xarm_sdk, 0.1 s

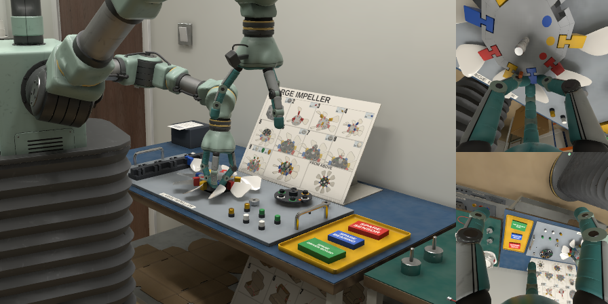R 389 -348 342, 0 0 -100, 0 100 0, 142, tips 0 -82 147, 71 41 147, -71 41 147. L 501 70 55, -10 -4 -99, 99 -7 -10, 7, tips 0 17 146, 11 -5 146, -3 -5 146. Base. Camera -177 -1342 584, 43 86 -27, 89 -45 0
right.set_servo_cartesian([389.1, -348.3, 341.9, 179.8, 0.0, 180.0])
right.set_gripper_position(850)
right.move_thumb(0.0, -81.8, 146.7)
right.move_index(70.7, 40.8, 146.7)
right.move_middle(-70.7, 40.8, 146.7)
left.set_servo_cartesian([500.7, 70.0, 55.0, -174.5, 2.9, 86.3])
left.set_gripper_position(42)
left.move_thumb(0.0, 16.9, 146.3)
left.move_index(10.6, -5.5, 145.7)
left.move_middle(-2.7, -5.0, 145.7)
base.move(0.0, 0.0, 0.0)

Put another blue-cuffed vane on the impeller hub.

right.set_servo_cartesian([389.3, -348.2, 341.8, 179.8, 0.0, 180.0])
left.set_servo_cartesian([500.7, 69.8, 54.0, -174.4, 2.9, 86.2])
left.set_gripper_position(50)
left.move_thumb(0.0, 18.5, 146.3)
left.move_index(12.2, -5.9, 145.7)
left.move_middle(-4.2, -5.5, 145.8)
